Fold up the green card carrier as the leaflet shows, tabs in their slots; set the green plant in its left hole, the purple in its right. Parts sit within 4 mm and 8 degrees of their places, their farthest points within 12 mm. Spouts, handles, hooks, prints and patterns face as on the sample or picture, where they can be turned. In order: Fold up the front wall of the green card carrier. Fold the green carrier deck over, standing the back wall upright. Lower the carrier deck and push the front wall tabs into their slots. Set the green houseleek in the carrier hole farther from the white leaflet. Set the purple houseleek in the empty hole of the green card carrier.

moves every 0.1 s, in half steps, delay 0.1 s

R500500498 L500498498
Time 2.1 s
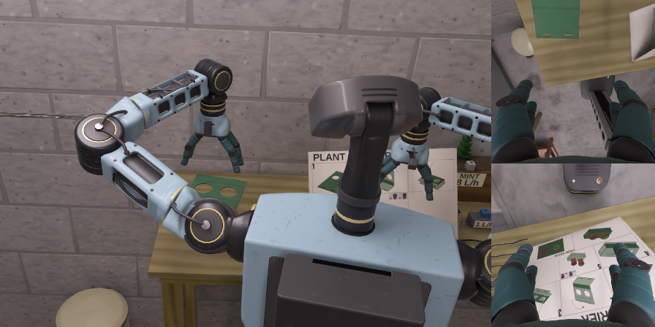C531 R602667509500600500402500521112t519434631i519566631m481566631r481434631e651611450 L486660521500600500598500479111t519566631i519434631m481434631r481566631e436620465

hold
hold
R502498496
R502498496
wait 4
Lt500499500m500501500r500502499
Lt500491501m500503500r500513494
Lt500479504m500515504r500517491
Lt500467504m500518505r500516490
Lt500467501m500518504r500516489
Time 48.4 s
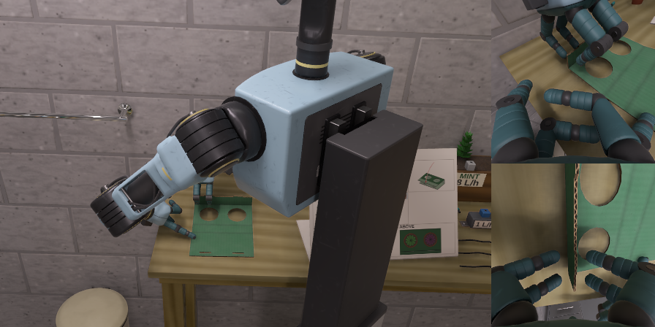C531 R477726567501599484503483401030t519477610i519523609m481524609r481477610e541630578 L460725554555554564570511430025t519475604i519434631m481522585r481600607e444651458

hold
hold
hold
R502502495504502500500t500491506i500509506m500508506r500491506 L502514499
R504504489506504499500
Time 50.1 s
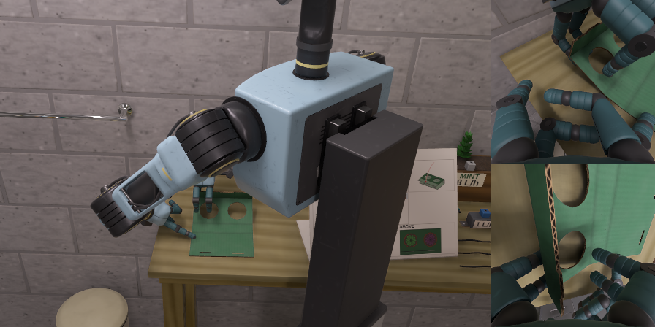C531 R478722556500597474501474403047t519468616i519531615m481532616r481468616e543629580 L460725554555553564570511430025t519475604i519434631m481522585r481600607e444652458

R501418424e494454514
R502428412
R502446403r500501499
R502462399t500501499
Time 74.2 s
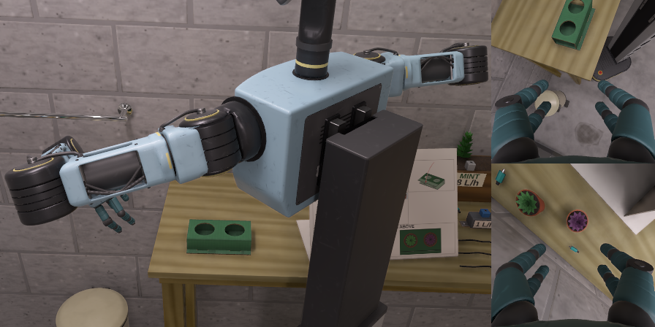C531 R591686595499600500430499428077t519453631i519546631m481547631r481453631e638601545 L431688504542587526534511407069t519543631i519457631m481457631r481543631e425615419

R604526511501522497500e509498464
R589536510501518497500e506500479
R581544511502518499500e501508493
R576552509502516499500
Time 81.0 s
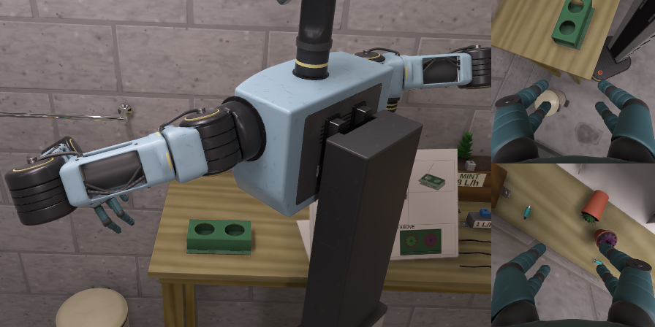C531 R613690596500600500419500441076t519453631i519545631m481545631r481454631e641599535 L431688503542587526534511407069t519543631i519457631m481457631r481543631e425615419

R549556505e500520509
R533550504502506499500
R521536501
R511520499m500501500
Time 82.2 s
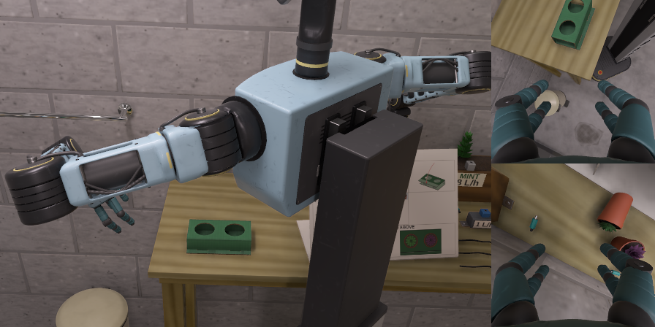C531 R622700598500600500416500446078t519453631i519546631m481547631r481453631e640603537 L431688503542587526534511407069t519543631i519457631m481457631r481543631e425615419

R465494484500482500500
R448494476500472500500
R434494470500464500500
R426496467500460500500e500494504
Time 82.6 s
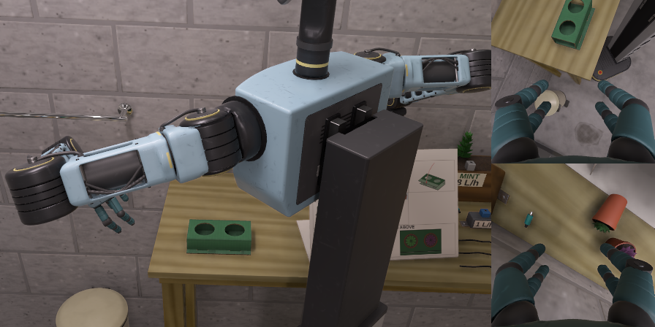C531 R617700596500600500421500439078t519453631i519546631m481547631r481453631e640602537 L431688503542587526534511407069t519543631i519457631m481457631r481543631e425615419

R424500464500458500500e499500507
R423506462499458503500
R425512461499460503500
R430516463499464503500
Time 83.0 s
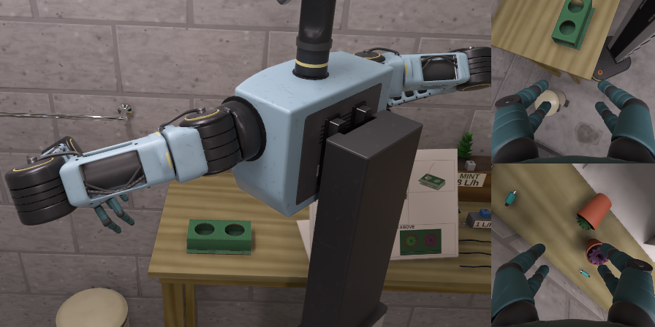C531 R604700590501600500438501422078t519453631i519546631m481547631r481453631e640601538 L431688503542587526534511407069t519543631i519457631m481457631r481543631e425615419

R447516470500472500500
R464512477500482500500
R482506486
hold
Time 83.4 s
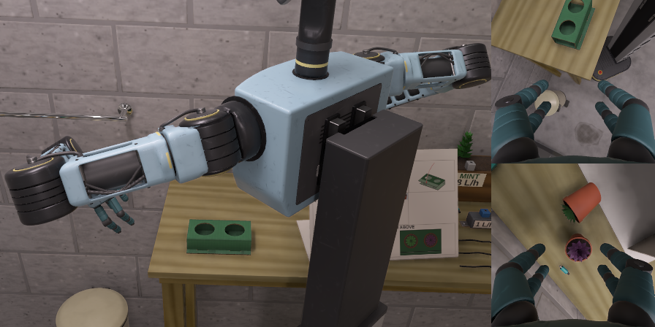C531 R594702585500600500453500412078t519453631i519546631m481547631r481453631e639601543 L431688503542587526534511407069t519543631i519457631m481457631r481543631e425615419

hold
hold
hold
R500500500
hold
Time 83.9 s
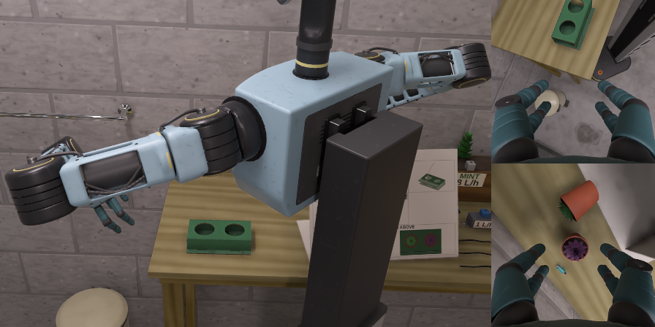C531 R593703585500600500454500411078t519453631i519546631m481547631r481453631e638601544 L431688503542587526534511407069t519543631i519457631m481457631r481543631e425615419

hold
R501500497500498500500
hold
hold
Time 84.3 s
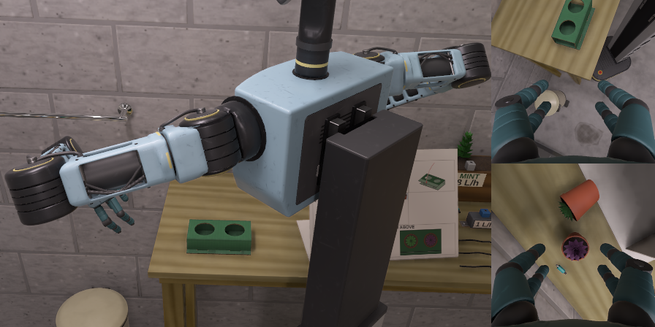C531 R593703585500600500454500411078t519453631i519546631m481547631r481453631e638601544 L431688503542587526534511407069t519543631i519457631m481457631r481543631e425615419

hold
R496506497t500504500i500495500m500496500r500504500
R493518495
R492534493t500504500i500495500m500496500r500504500
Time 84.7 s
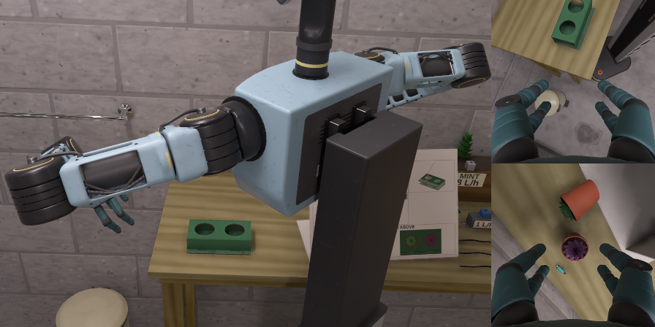C531 R593704585500600500455500411074t519455631i519544631m481545631r481455631e638601544 L431688503542587526534511407069t519543631i519457631m481457631r481543631e425615419

R495548494t500504500i500495500m500496500r500504500
R498552496t500504500i500495500m500496500r500504500e481506547
R501548497t500504500i500495500m500496500r500504500e480502550
R502540499t500505500i500495500m500495500r500505500e480498545
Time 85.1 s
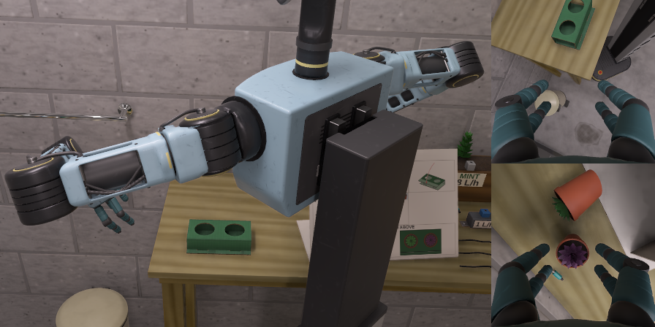C531 R592711584500600500455500411063t519459631i519539631m481541631r481459631e636603550 L431688503542587526534511407069t519543631i519457631m481457631r481543631e425615419

R501530497t500505500i500495500m500495500r500505500e484498535
R501518497t500505500i500495500m500495500r500505500e489500523
Rt500505500i500495500m500495500r500505500e495500512
Rt500505500i500495500m500495500r500505500
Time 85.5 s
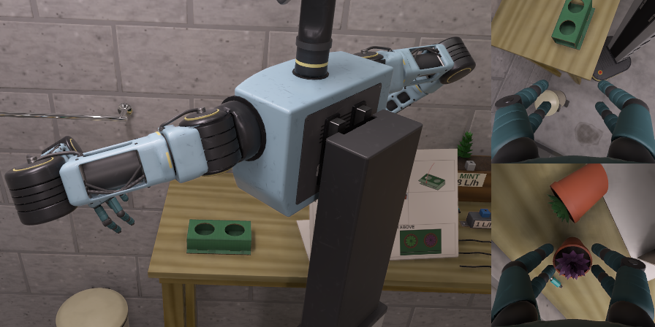C531 R592716584500600500455500411052t519465631i519533631m481536631r481465631e633603557 L431688503542587526534511407069t519543631i519457631m481457631r481543631e425615419

Rt500505500i500495500m500495500r500505500
Rt500505500i500495500m500495500r500505500
Rt500505500i500495500m500495500r500506500
Rt500502499i500497499m500497499r500503499
Rt500505498i500492498m500492498r500508498
Rt500508498i500487497m500486497r500513497
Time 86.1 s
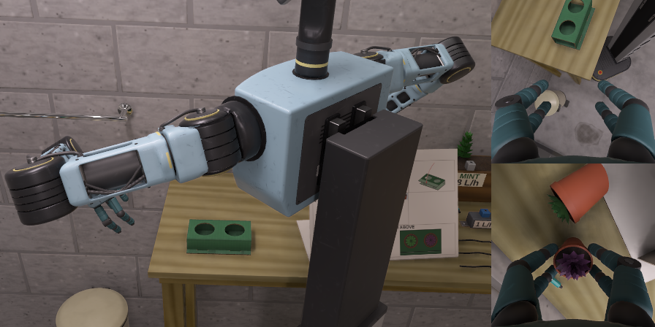C531 R592716584500600500455500411042t519471631i519529631m481531632r481469632e633603557 L431688503542587526534511407069t519543631i519457631m481457631r481543631e425615419

Rt500509498i500486497m500485497r500515497
hold
hold
R497488499
R490480498e499488498
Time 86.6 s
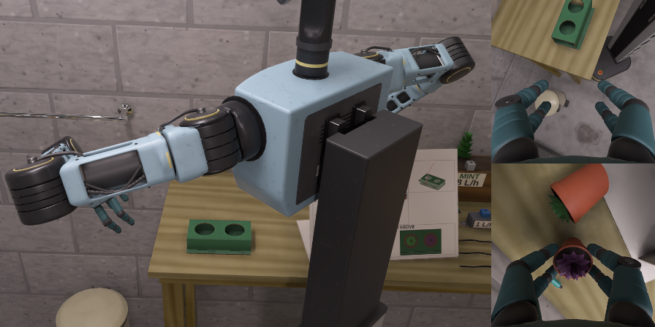C531 R592717584500600500455500411039t519472631i519528631m481530631r481470631e633603557 L431688503542587526534511407069t519543631i519457631m481457631r481543631e425615419

R474480497e490490512
R454486498
R427494500
R408496503
